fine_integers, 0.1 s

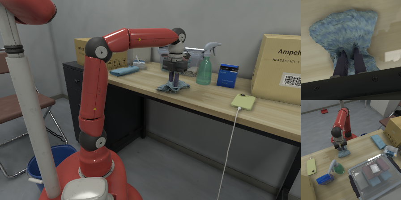R 190 -386 774, 0 0 -100, -71 -71 0, 14. Camera -624 -144 1062, 90 -14 -41, -15 -99 2
18991,-38642,77384,28983,-12025,-36,1357

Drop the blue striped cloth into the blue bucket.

20282,-37503,77064,29066,-12073,-28,711
